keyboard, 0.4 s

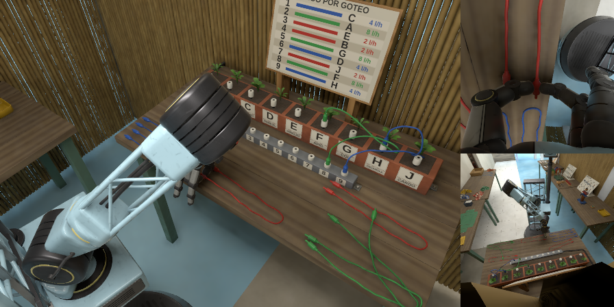R -155 934 792, 4 100 -1, -60 1 -80, 7, tips 0 -18 157, 30 100 174, 0 13 159, -30 103 173. Base. Camera 953, -5 72 69, 100 6 0

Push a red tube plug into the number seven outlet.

> d37 r37 w4 k6 q9 l16 x7 index 0 -3 2
